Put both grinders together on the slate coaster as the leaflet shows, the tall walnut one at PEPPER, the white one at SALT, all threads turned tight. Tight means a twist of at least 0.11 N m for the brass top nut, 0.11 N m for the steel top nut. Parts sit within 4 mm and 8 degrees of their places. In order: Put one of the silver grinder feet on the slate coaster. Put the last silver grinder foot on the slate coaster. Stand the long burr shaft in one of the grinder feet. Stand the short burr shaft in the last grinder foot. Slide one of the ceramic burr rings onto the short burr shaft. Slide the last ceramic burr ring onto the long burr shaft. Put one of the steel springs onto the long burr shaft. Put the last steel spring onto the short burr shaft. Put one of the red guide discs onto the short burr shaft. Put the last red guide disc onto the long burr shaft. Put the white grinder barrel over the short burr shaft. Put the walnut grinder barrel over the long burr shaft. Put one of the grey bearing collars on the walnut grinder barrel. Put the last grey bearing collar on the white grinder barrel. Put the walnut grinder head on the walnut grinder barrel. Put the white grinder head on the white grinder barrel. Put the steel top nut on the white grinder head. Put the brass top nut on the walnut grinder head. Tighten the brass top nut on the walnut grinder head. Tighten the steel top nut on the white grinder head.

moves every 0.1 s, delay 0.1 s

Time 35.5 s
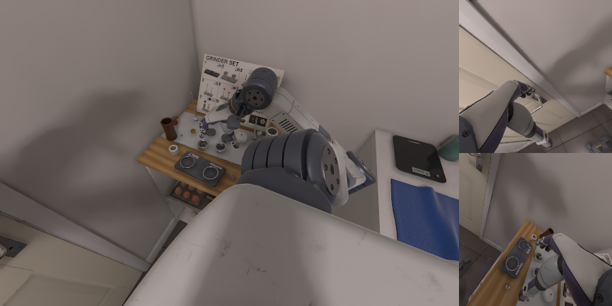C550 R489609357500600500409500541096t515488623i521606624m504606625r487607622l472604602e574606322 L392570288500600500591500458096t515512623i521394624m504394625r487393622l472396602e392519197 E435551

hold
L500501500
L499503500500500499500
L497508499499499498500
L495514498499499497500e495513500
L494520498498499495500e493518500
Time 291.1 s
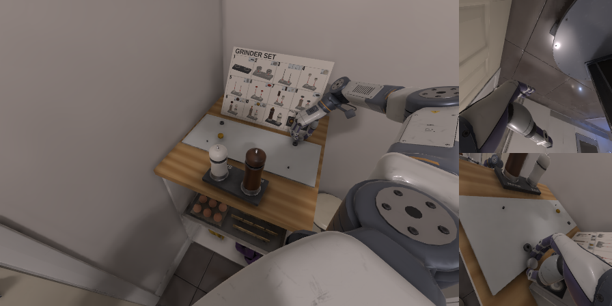C547 R572633402500600500400500490023t515528625i523566626m506566626r490540566l479539559e600557333 L445709216557521421548413512096t515512623i521394624m504394625r487393622l472396602e400623199 E463547

Rt500500499i500499500m500494500
Rt500505499i500498499m500498499
Rt501512496i499495498m500496497r500500498l500500499
Rt502519495i499492498m499494497r500500497l500500497
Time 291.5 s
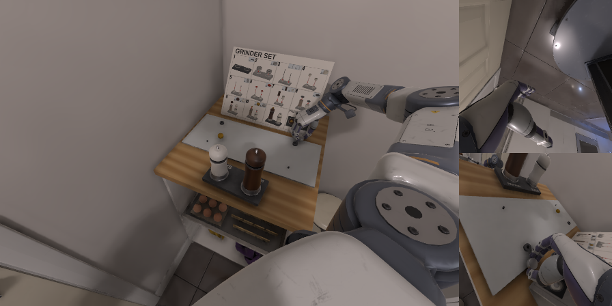C547 R572633402500600500400500490019t515528625i524563625m506562626r490540566l479539559e600557333 L445709216557521421548413512096t515512623i521394624m504394625r487393622l472396602e401623199 E463547

Rt502519494i499492497m499492496
Rt501517495i499491497r500500497
Rr500500497l501501498
Rm500492497l501501498
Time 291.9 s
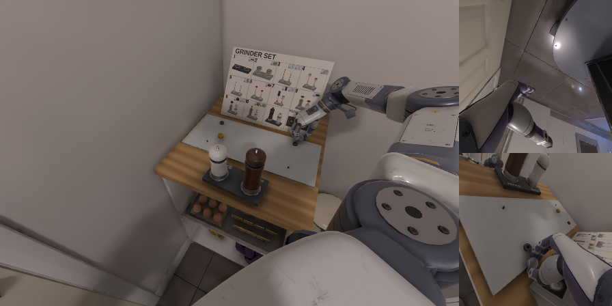C547 R572633402500600500400500490017t515531624i524563625m506562625r490540563l479539556e600557333 L445709216557521421548413512096t515512623i521394624m504394625r487393622l472396602e401623199 E463547

Rr500500497l500501498
R499497500
R496485498r500501497l500500498
R490471495
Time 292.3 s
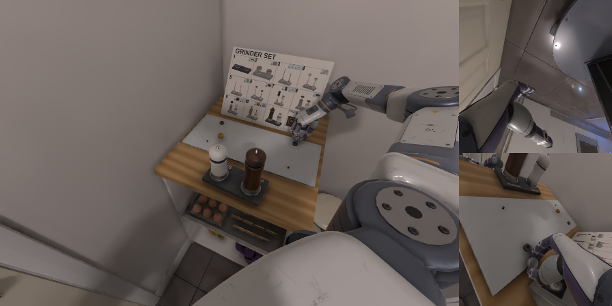C547 R572632402500600500400500490017t515531624i524563625m506563625r490540560l479541554e600557332 L445709216557521421548413512096t515512623i521394624m504394625r487393622l472396602e400623199 E463547

R478465487r500501498l500501498
R465466480
R457468476r499501498
R456469475
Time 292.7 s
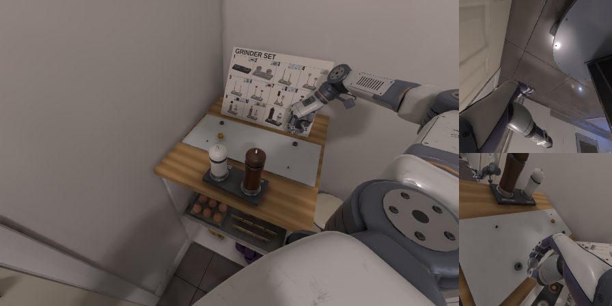C547 R564620397500600500400500490017t515531624i524563625m506563625r490541557l478541552e606555327 L444709216557521421548413512096t515512623i521394624m504394625r487393622l472396602e400623199 E463547

R456471475499499501500
R455472475499497501500
R453475473500493500500
R452479472500488500500
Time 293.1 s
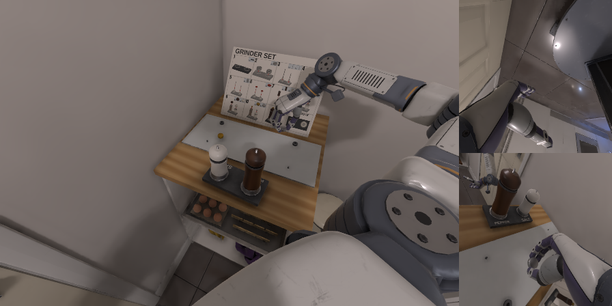C547 R546608387500600500401500489017t515531624i524563625m506563625r490542556l478542552e608554323 L445709216557521421548413512096t515512623i521394624m504394625r487393622l472396602e400623199 E463547

R451482472499485501500
R450484473499483501500
R451486472499483500500
R450486472500484500500
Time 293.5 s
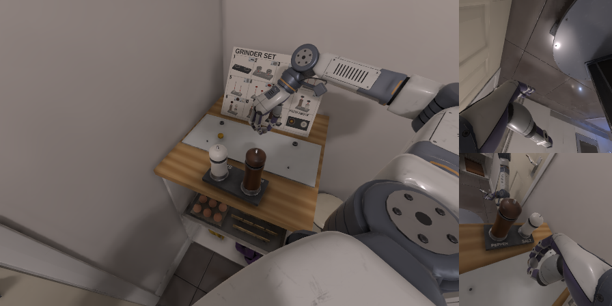C547 R523600374500600500406500467017t515531624i524563625m506563625r490542556l478542552e604554328 L445709216557521421548413512096t515512623i521394624m504394625r487393622l472396602e400623199 E463547

R450486471500486500500e476493523 Le500500500
R450487471500488501500e473491524
R450487472500490501500e472491523
R452489473499491500500e469491523
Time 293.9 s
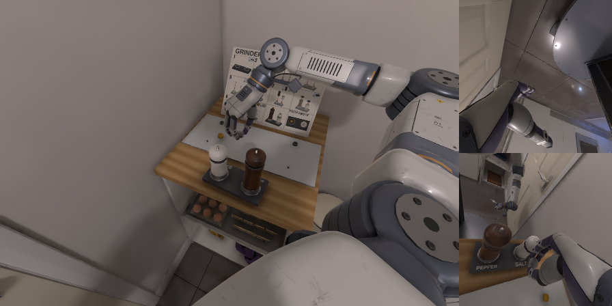C547 R503594362500600501414501449017t515531624i524563625m506563625r490542556l478542552e595551338 L445709216557521421548413512096t515512623i521394624m504394625r487393622l472396602e401623199 E463547

R462496478499493500500e474493518
R473503485500495501500e482499512
R487505492500498501500e490501506
hold
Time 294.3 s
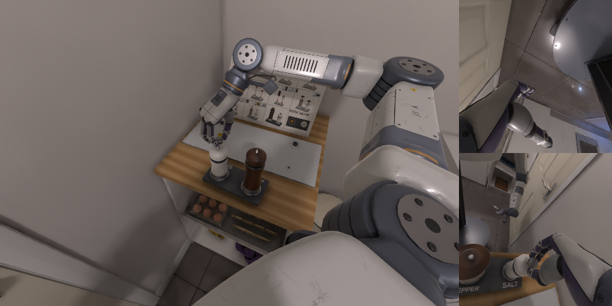C547 R490593355501600500418501442017t515531624i524563625m506563625r490542556l478542552e584549345 L445708216557521421548413512096t515512623i521394624m504394625r487393622l472396602e401623199 E463547

hold
hold
R500500500
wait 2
R500501500
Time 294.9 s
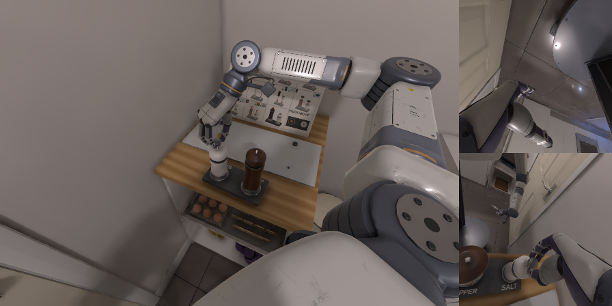C547 R489594354500600500419500442017t515531624i524563625m506563625r490542556l478542552e583549346 L445709216557521421548413512096t515512623i521394624m504394625r487393622l472396602e401623199 E463547

R500503500
R500505500
R500506500
R500506501
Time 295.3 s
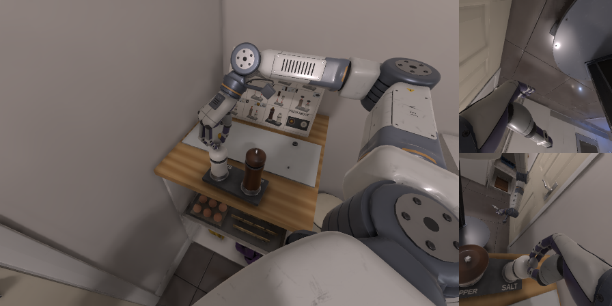C547 R489595354500600500419500442017t515531624i524563625m506563625r490542556l478542552e583550346 L445709216557521421548413512096t515512623i521394624m504394625r487393622l472396602e401623199 E463547

R500506501
R500504500
hold
R500500500
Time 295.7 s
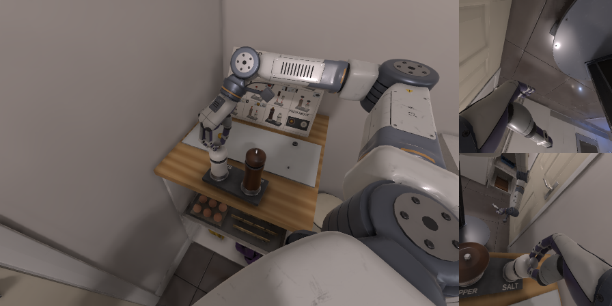C547 R489597354500600500419500442017t515531624i524563625m506563625r490542556l478542552e583550346 L445709216557521421548413512096t515512623i521394624m504394625r487393622l472396602e401623199 E463547

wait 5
Rt501514496i499493498m500494498r500501499l500500499
Rt500505499i499497499m500498499r500501500l500500499
Rt500499500i500501500m500501500r500499500l500500501
Rt500497500i500503500m500503500r500499500l500500501
Rt500495500i500505500m500505500
Rt500490500i500510500m500510500r500498502l500500501
